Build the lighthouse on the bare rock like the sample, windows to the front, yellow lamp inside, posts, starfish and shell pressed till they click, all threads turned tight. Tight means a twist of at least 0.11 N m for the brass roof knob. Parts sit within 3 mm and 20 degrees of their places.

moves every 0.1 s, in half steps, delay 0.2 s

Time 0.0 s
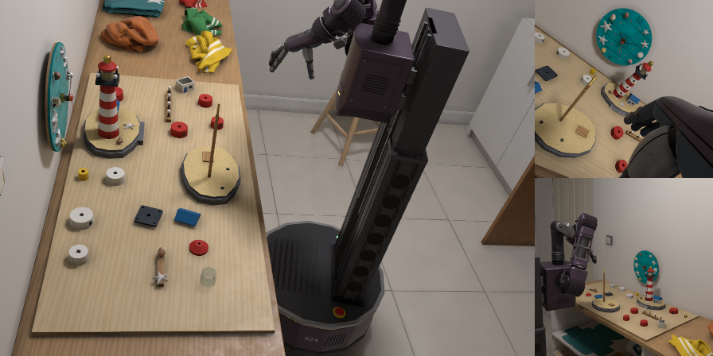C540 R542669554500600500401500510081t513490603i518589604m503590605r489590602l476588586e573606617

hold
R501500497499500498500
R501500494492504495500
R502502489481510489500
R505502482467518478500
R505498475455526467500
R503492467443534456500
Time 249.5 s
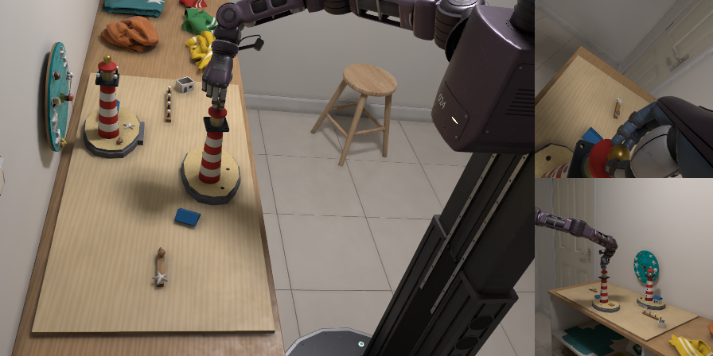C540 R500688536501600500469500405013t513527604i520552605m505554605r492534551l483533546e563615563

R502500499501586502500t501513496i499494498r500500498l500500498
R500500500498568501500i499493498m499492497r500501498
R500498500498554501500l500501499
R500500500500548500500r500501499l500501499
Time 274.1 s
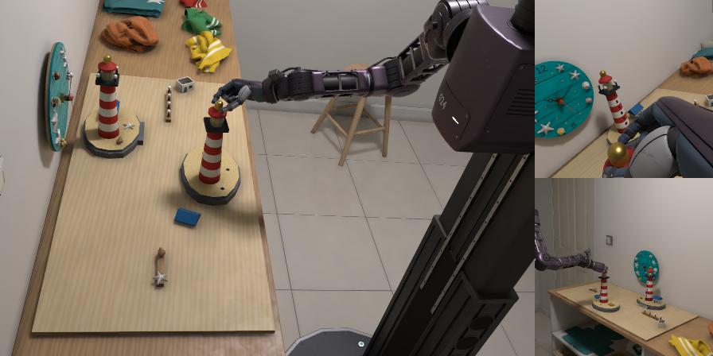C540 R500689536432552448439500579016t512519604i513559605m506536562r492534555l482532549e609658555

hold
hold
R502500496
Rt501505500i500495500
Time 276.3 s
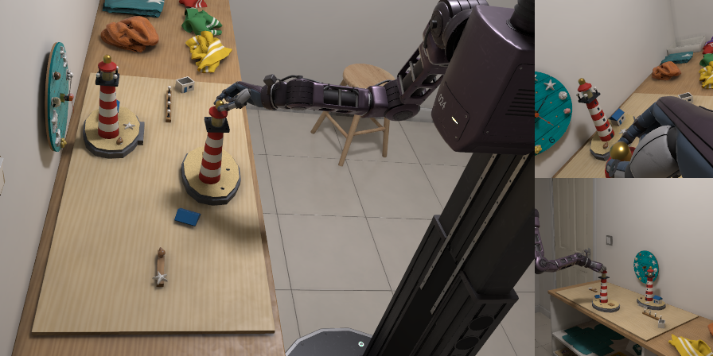C540 R500689535420553471466500594005t513527603i513552605m506536554r492534549l482533544e610670537

Rt500497500i500503500r500500501
Rt500496500i500504500
hold
hold
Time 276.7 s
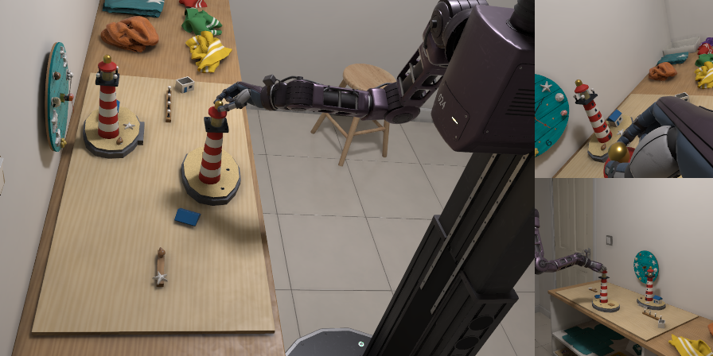C540 R500689536420553472467500594010t513524604i513556605m506537555r492533550l482534545e610671537

R499500498t500498500m500500503r500500502l500500501
Ri500501500m499500505r500500503
Rt500498501m499500505r500500503l500500501
Rm500500502r500501503l500500501
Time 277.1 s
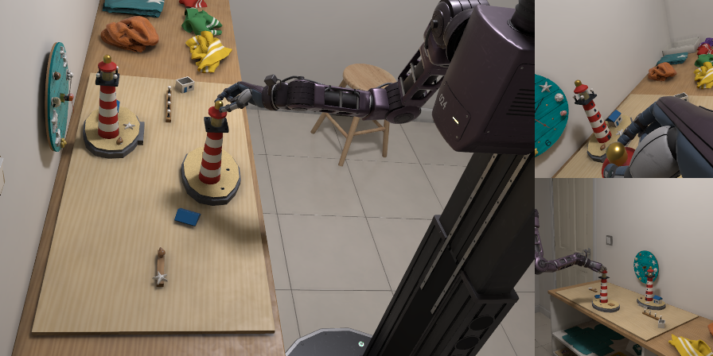C540 R500689536420553472467500594013t512522604i513558606m506537555r492533550l482534545e610671537

Rm500500502l500500501
Rm500500502r500500502l500500501
Rl500500501
Rm500500502l501500501
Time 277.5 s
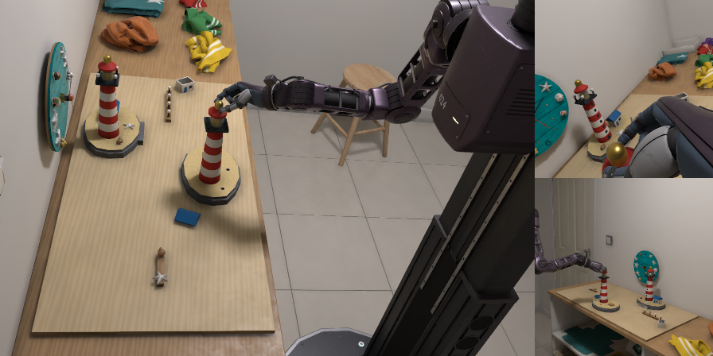C540 R500689536420553472467500594015t512520605i513559606m505536561r492534554l481534547e610671537

Rl501500501
R499500498l500500501
Rt500506500i500494500l500499502
hold
Rt500506500i500494500
Rt500501499i500497499
Rt501508497i501490497m500500499r500500499
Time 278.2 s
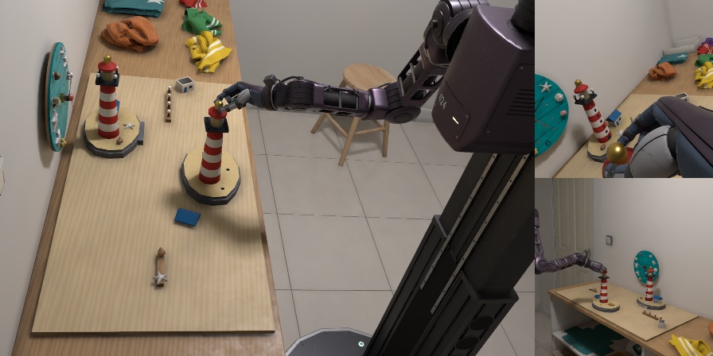C540 R500689536420553472467500594009t512524605i513555606m505536562r492534555l482533549e609671537

Rt502515495i503484494m500500497r500500497l501501498
R500498496500502500500t502519494i503481493
R501498494500514500500m500500497e494510480
R503498493500526500500m500500497r500500498l500500498
R500498493500534500500r500500498
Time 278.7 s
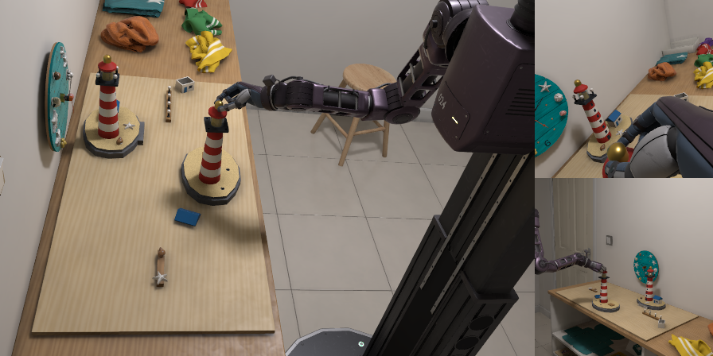C540 R500689536419553473468500595006t513526604i513553605m505536560r492534553l482533548e609671537

R500500493500538500500m500500497r500500498l500500498
R500500493500538500500
R500500493500536500500m500500497r500500498l500501498e472510449
R501500494500524500500
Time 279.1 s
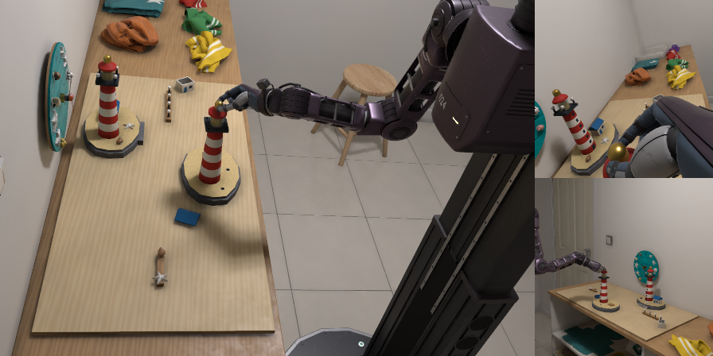C540 R500689535415553495494500600006t512527604i513553605m506536556r492534550l482533545e605676522

Rt503512496i503485495l500500499
Rt501504499i501495499m500500501r500500501l500499500
Rt500499500i500501500l500500501
Rt499497500i499503500l500500501
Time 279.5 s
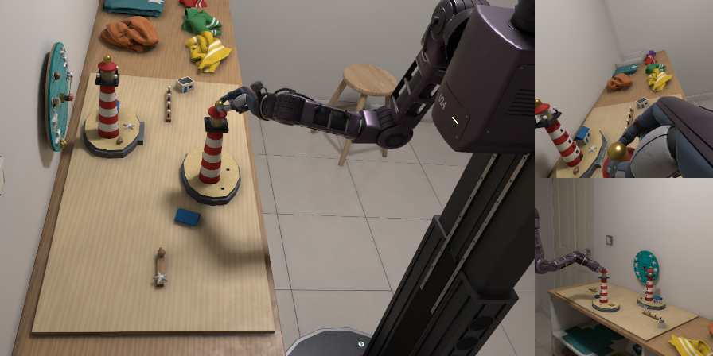C540 R500689535415553504505501600006t512526604i513553605m506536554r492533549l482534544e603676518

Rt500496500i500504500
Ri500503500
Rt500497500i500503500m500500502r500500502l500500501
Rt501498500m500500504l501499503
